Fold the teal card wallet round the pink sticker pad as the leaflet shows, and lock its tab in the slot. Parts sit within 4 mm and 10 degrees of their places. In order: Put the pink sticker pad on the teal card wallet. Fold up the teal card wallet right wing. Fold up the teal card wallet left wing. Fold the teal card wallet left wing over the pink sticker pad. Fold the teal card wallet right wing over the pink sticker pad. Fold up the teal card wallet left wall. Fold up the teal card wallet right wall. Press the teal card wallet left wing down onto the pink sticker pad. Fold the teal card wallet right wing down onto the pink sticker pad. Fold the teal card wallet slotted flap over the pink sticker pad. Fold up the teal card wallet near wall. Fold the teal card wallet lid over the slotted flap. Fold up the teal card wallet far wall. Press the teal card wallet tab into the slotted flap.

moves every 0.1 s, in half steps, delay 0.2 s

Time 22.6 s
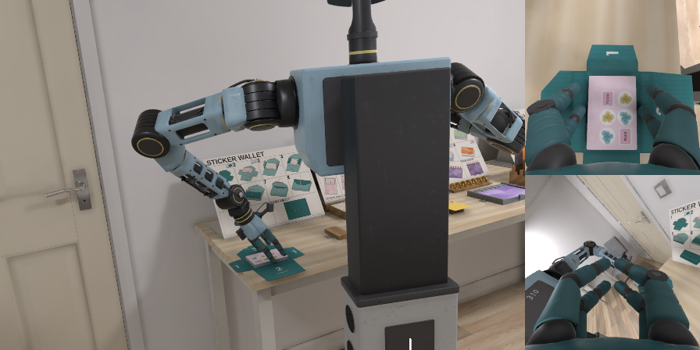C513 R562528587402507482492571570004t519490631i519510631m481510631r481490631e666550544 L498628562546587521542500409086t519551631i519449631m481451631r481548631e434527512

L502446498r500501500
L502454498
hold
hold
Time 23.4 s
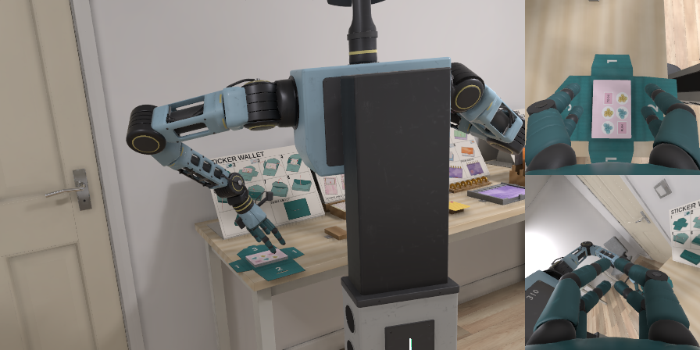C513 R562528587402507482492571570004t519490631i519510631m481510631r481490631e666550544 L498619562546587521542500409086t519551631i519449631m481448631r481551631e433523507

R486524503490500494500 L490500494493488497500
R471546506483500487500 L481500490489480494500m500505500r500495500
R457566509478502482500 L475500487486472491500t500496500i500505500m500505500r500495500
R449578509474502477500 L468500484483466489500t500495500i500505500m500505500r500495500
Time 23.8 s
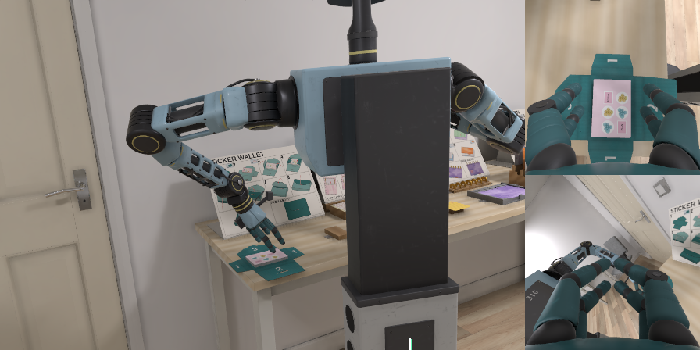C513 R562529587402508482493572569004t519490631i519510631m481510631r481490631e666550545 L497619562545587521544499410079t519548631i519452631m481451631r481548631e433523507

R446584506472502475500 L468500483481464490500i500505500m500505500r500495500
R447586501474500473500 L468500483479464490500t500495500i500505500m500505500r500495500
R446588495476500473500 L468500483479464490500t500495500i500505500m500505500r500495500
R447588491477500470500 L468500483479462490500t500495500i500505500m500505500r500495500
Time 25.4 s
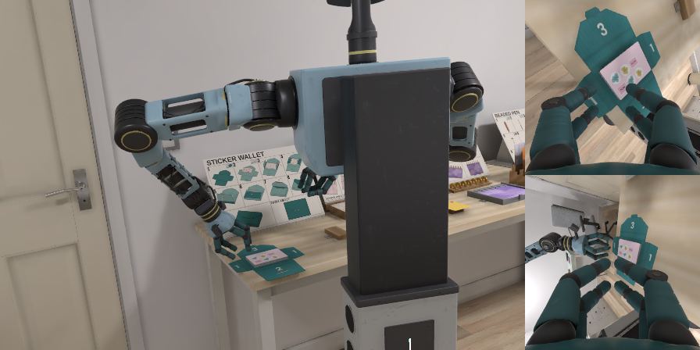C513 R529589580424558470550581532004t519490631i519510631m481510631r481490631e639556562 L475620552548585522587455482035t519525631i519473631m481473631r481527631e432519489

R487596478511502455500 L477510489479462490500t500494500i500506500m500505500r500495500
R488598482513504458500 L481516490479462490500t500494500i500506500m500505500r500495500
R484598483 L488522492479462490500t500494500i500506500m500505500r500495500
R480592484507502486500 L493524495481466490500t500494500i500506500m500505500r500495500
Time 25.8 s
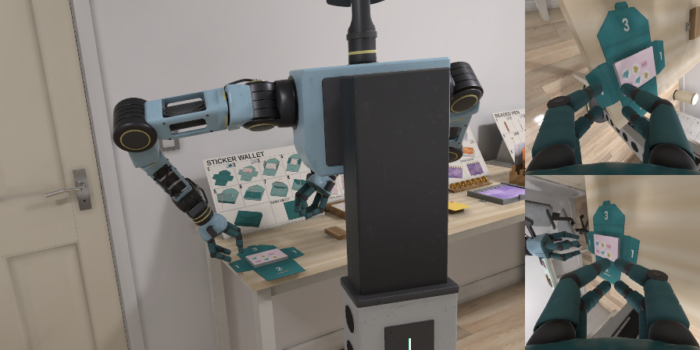C513 R525606576441576473568565533004t519490631i519510631m481510631r481490631e630557565 L471621550549584522586449506021t519518631i519480631m481478631r481521631e432518487

R480578484 L497522497484470491500t500496500i500506500m500505500r500495500
R483556487 L502518498489478494500m500505500r500495500
R490532492502500500500 Lm500505500r500495500
Lt500498499i500503499m500503499r500498499
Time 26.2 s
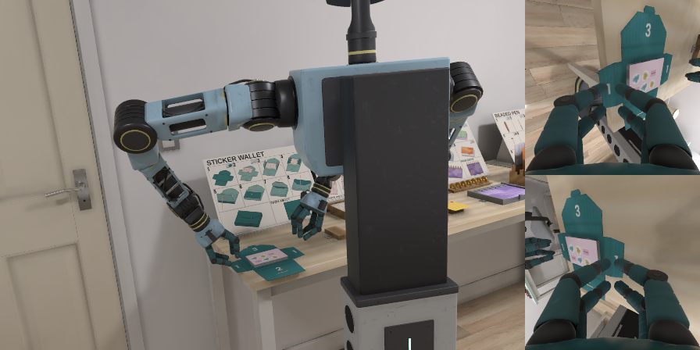C513 R522622574451584477576555535004t519490631i519510631m481510631r481490631e621560564 L469625549550584522578446529007t519511631i519487631m481484631r481515631e432519489

L502500498t500500499i500501500m500503500r500497500
Lt500501500
hold
hold
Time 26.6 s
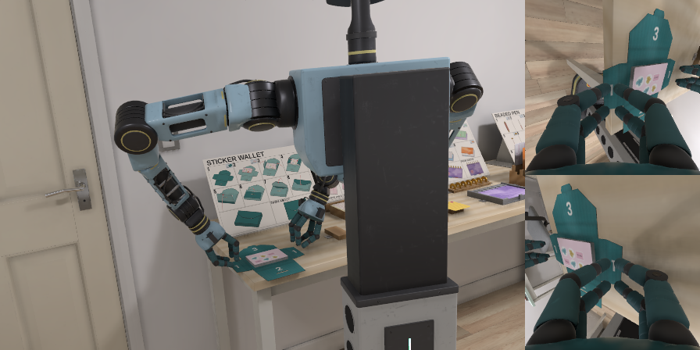C513 R521626573451584477576554535004t519490631i519510631m481510631r481490631e619561563 L469626549549584523576446535003t519509630i519490631m481489631r481511631e432520490

hold
hold
R504500501
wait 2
R504498499
hold
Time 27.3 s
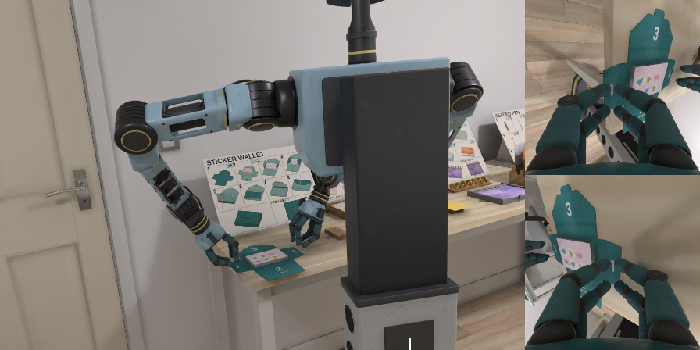C513 R521626574451584477576554535004t519490631i519510631m481510631r481490631e619561563 L468626549549584523576446535004t519510631i519490631m481490631r481510631e432520490

hold
R500508498t500498500i500502500m500502500r500498500 L500506502t500502500i500498500m500498500r500502500
R500516498500502500500 L498516502
R497520497 L500520502t500501500
R497518497 L502518502
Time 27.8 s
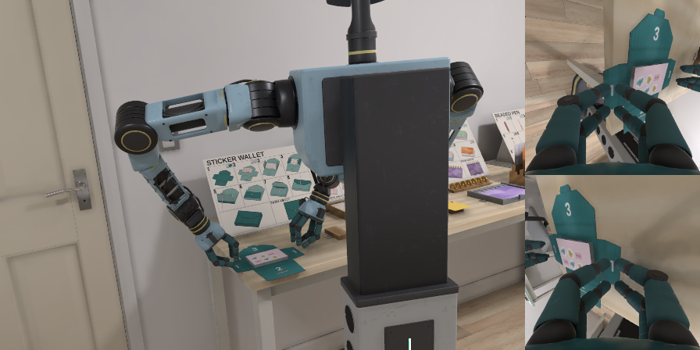C513 R521627574451584477576554535005t519489631i519511631m481511631r481489631e619561563 L468627549549584523576446535006t519511631i519489631m481489631r481510631e432520490

R497512495 L506512501
R495506495 L511504502
R490500494 L513500503
R488500492 L515498505
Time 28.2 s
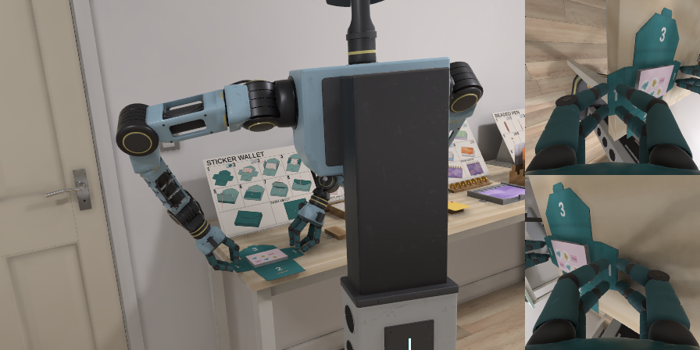C513 R520630573451584477577554535007t519488631i519511631m481512631r481488631e618562562 L468630550549584523576446535008t519512631i519488631m481488631r481512631e432521493

R490500494 L513498505
R492500493 L511496504
L509494502m500503499
R495502495 L504492501i500503499
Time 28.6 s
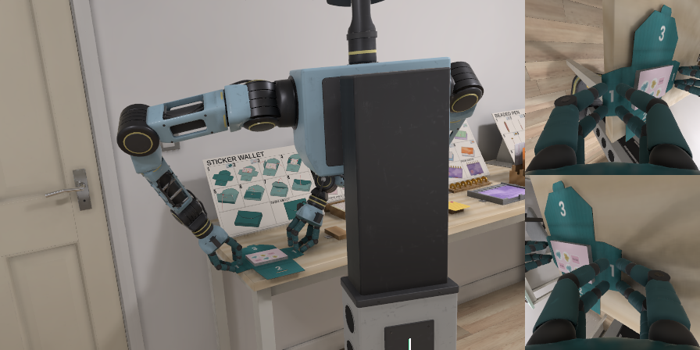C513 R519630573451584478577554535008t519488631i519512631m481513631r481488631e616562562 L470630550549584523576446535010t519512631i519486632m481486632r481512631e432522494

Li500504499m500504499
hold
L504498499i500504498m500505499
Ri500500501 Li500504498
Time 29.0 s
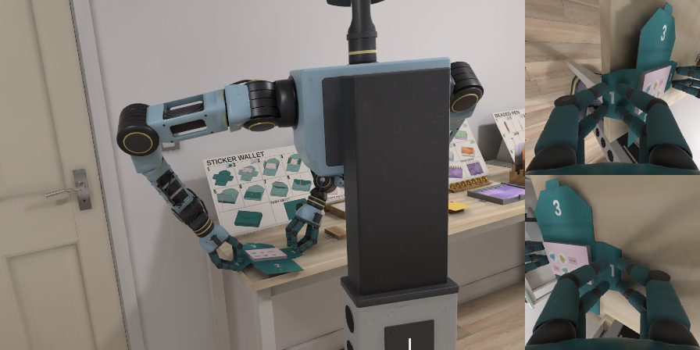C513 R518630572451584478577554535008t519488631i519512631m481512631r481488631e615562562 L471629551549584523576446535009t519512631i519486632m481486632r481512631e432521494

Li500504498m500505498
Rm500499501
Li500504498
Li500504499
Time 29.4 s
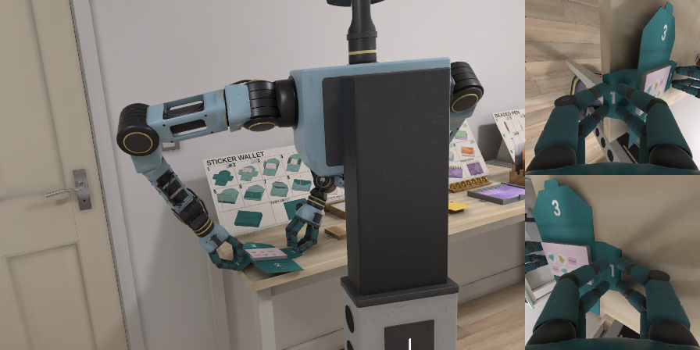C513 R518630572451584478577554535008t519488631i519512631m481512631r481488631e615562562 L471629551549584523576446535008t519512631i519487631m481487632r481512631e432521494

hold
Li500504499
Lm500505498
L502498498i500504499
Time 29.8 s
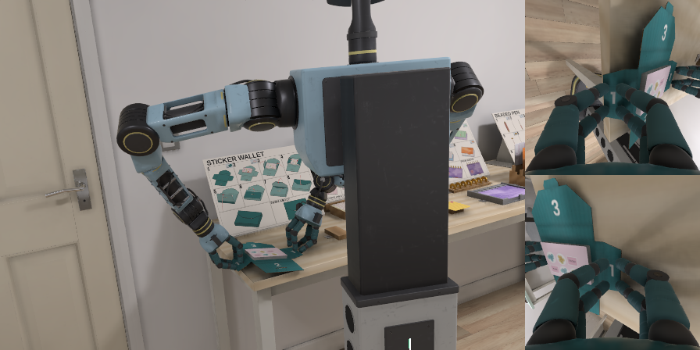C513 R518630572451584478577554535007t519488631i519512631m481512631r481488631e615562562 L471629551549584523576446535008t519512631i519488631m481487631r481512631e432521494

L499498496
L497500497i500504499
L497500497
Ri500501500 L497500497
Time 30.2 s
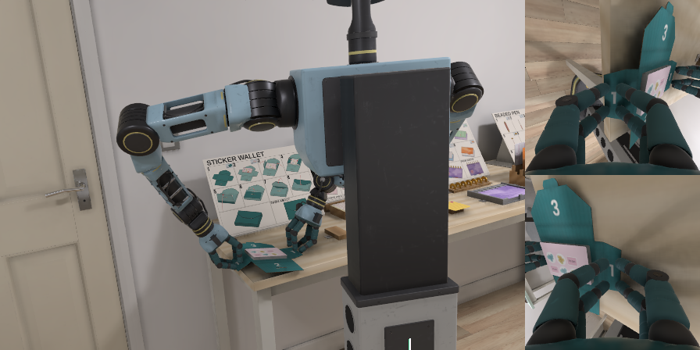C513 R518630572451584478577554535007t519488631i519511631m481512631r481488631e615562562 L470629550549584523576446535007t519512631i519489631m481489631r481512631e432521494

Rm500501500 L497498497m500503499
L497498497i500502499
L497498497i500501499m500501500
Rm500501500
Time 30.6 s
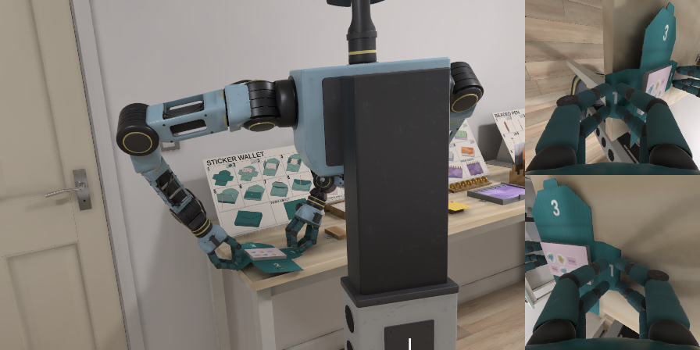C513 R518630572451584478577554535007t519488631i519511631m481511631r481488631e615562562 L470629550549584523576446535005t519512631i519490631m481490630r481512631e432521493

Li500499500
Lm500500501
Ri500502500
Li500499501m500499500
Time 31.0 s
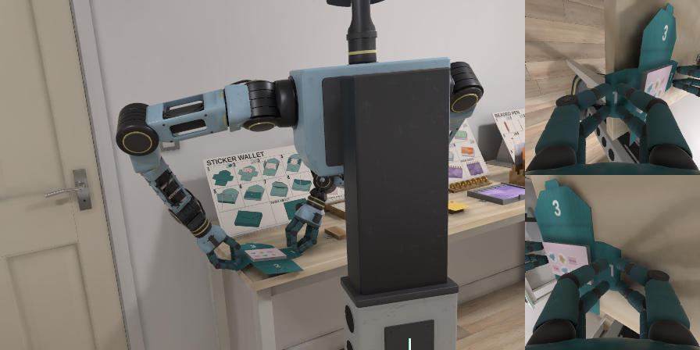C513 R518630572451584478577554535007t519488631i519511631m481512631r481488631e615562562 L469629550549584523576446535006t519512631i519490630m481490631r481512631e432521493

Li500499501
Ri500502501
hold
Rm500501501 L504498499
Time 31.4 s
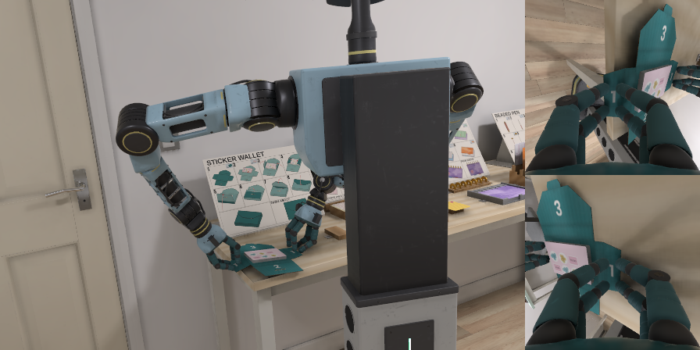C513 R518630572451584478577554535007t519488631i519512630m481512631r481488631e615562562 L469629550549584523576446535008t519512631i519488631m481488631r481512631e432521493

hold
hold
Rm500502501
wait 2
Ri500502502 L509494502
L518488506
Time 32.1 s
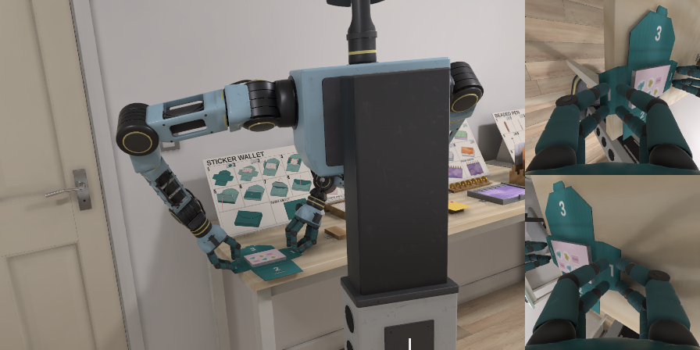C513 R518630572451584478577554535007t519488631i519512631m481511631r481488631e615562562 L469629550549584523576446535008t519512631i519488631m481488631r481512631e432521493

L529486512500502500500
Ri500503501 L538488516
L538496516
L534504513
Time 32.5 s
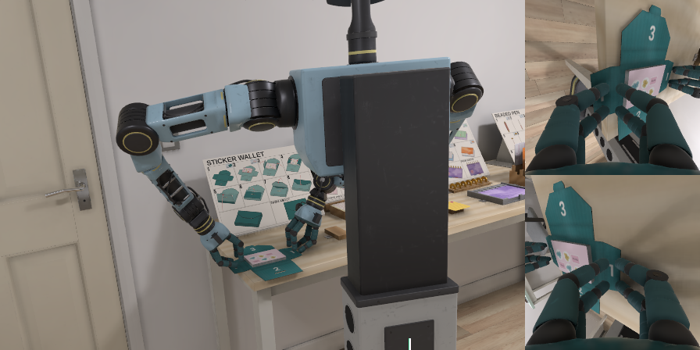C513 R518630572451584478577554535007t519488631i519511631m481512631r481488631e615562562 L472628551549584523576446535008t519512631i519488631m481488631r481512631e432521493

L522510507
Ri500504501m500503501 L515514503
L508512500
L504510499
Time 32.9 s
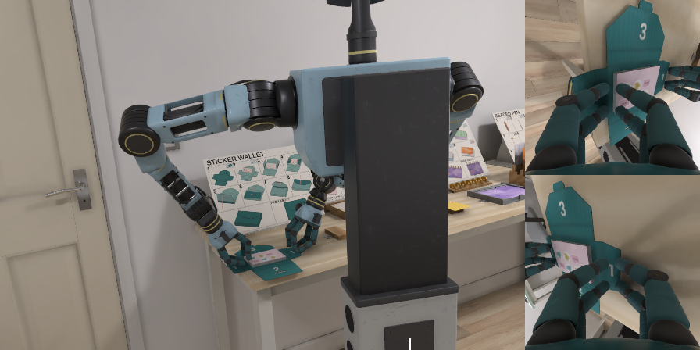C513 R518630572451584478577554535007t519488631i519511631m481512631r481488631e615562562 L477628553550584522576446535007t519512631i519488631m481488631r481512631e432522496

R500500498 L504506499
R495500497 Li500498500m500499501
R493500495m500503500 Lm500498501
R490502494m500502500 Li500496501m500497501
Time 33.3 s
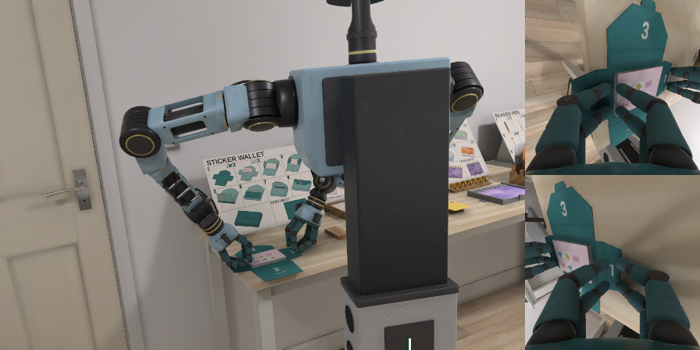C513 R518630572451584478577554535008t519488631i519512631m481512631r481488631e615562562 L477630553550584522576446535005t519512631i519491630m481490630r481512631e432523498

L502502500m500496502
Ri500501500 Li500496502
Rm500499500 Li500495502m500495502
hold
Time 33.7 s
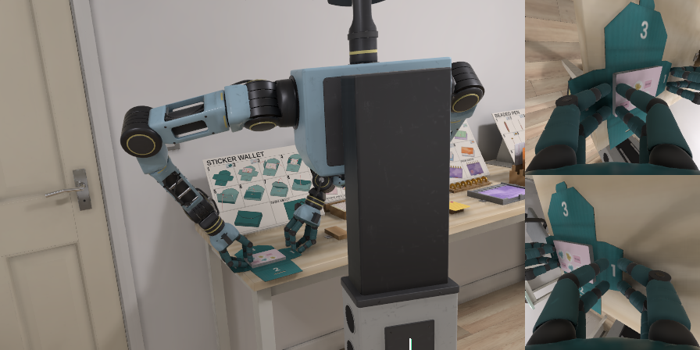C513 R517629572451584478577554535010t519488631i519514631m481514631r481488631e614562562 L478630554550584522577446535006t519512631i519490630m481490630r481512631e432523498

Ri500500501 Lm500494502
Ri500499501m500498501 Li500494502
R497500497m500498501 Li500494503m500493502
R495494497m500498500 Li500494503
R495490495i500499500m500498500 Li500493503m500493503
R495488495m500497499 Lm500492503
R495486497i500497499m500495499
